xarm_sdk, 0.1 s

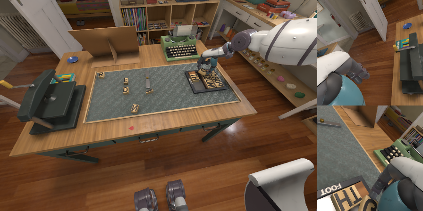R 734 -452 91, 0 -1 -100, 87 49 0, 27, tips 21 24 153, 22 90 155, 9 55 79. L 370 563 395, 0 0 -100, -88 -48 0, 119, tips 22 14 152, 30 -130 154, 6 -130 154. Base. Camera 220 -16 562, 53 -12 -84, -23 -97 0
right.set_servo_cartesian([733.5, -452.1, 91.0, -179.8, 0.8, 119.6])
right.set_gripper_position(196)
right.move_thumb(21.3, 24.5, 153.0)
right.move_index(22.5, 89.7, 154.8)
right.move_middle(8.9, 55.0, 79.1)
left.set_servo_cartesian([369.6, 563.1, 395.2, -179.9, 0.2, -61.4])
left.set_gripper_position(850)
left.move_thumb(21.5, 13.6, 151.9)
left.move_index(29.9, -129.6, 153.6)
left.move_middle(5.8, -130.2, 154.5)
base.move(0.0, 0.0, 0.0)

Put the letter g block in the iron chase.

right.set_servo_cartesian([718.7, -434.6, 89.0, -179.8, 0.1, 137.2])
right.set_gripper_position(88)
right.move_thumb(22.1, 36.1, 151.3)
right.move_index(23.4, 78.6, 152.9)
right.move_middle(8.9, 55.0, 79.0)
left.set_servo_cartesian([369.4, 562.9, 395.4, -179.9, 0.2, -61.4])
base.move(0.1, -0.2, 0.0)
